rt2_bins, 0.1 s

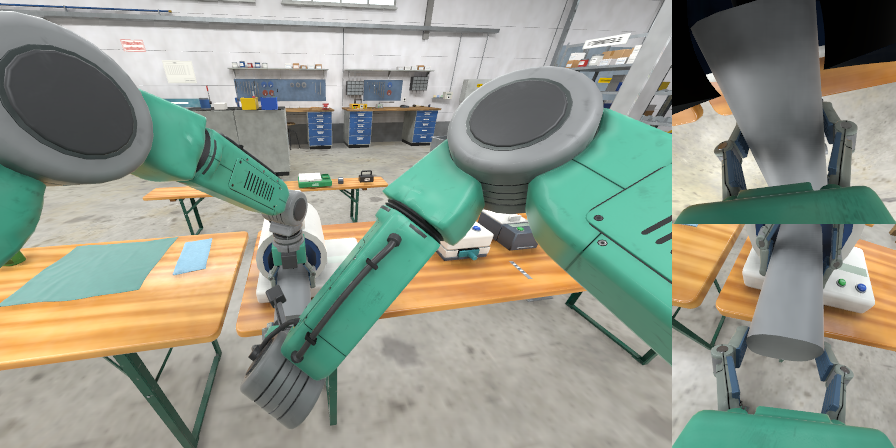R 462 56 860, 79 7 -61, 9 -100 0, 78. L 585 66 854, 0 0 -100, 8 -100 0, 79. Base. Camera 135 -6 1281, 87 -6 -49, -7 -100 0

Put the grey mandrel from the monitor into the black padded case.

0 128 128 128 127 128 129 0 128 128 128 128 128 128 103 128 128 128
